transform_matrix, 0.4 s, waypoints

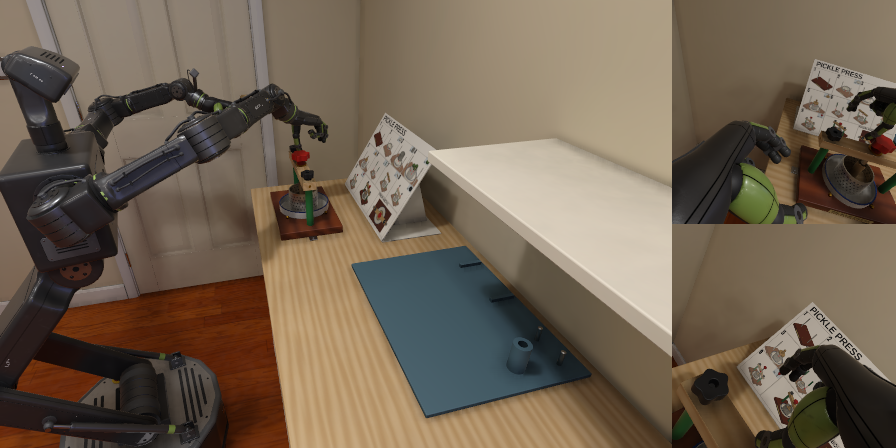R 687 58 221, 21 8 -97, 94 25 22, 71, tips 19 6 125, 24 92 125, 6 92 125, -10 40 66, -21 39 60. L 504 277 245, 19 -74 -64, -97 -26 1, 56, tips 15 -12 124, 24 -82 125, 7 -82 125, -10 -40 66, -21 -39 60. Base. Camera 232 -1088 637, 37 78 -50, 90 -43 -1
right matrix: -0.260 0.942 0.211 0.687 0.965 0.248 0.081 0.058 0.024 0.225 -0.974 0.221; gripper: 0.071; thumb: 0.019 0.006 0.125; index: 0.024 0.092 0.125; middle: 0.006 0.092 0.125; ring: -0.010 0.040 0.066; little: -0.021 0.039 0.060
left matrix: 0.173 -0.966 0.193 0.504 -0.619 -0.259 -0.742 0.277 0.767 0.009 -0.642 0.245; gripper: 0.056; thumb: 0.015 -0.012 0.124; index: 0.024 -0.082 0.125; middle: 0.007 -0.082 0.125; ring: -0.010 -0.040 0.066; little: -0.021 -0.039 0.060
base: 0.000 0.000 0.000

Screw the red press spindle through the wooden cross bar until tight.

right matrix: -0.267 0.940 0.214 0.695 0.964 0.256 0.075 0.049 0.016 0.226 -0.974 0.220; gripper: 0.074; thumb: 0.004 0.004 0.123; index: 0.024 0.089 0.125; middle: 0.006 0.090 0.125; little: -0.021 0.039 0.059
left matrix: 0.172 -0.966 0.192 0.505 -0.619 -0.258 -0.741 0.275 0.766 0.009 -0.643 0.245
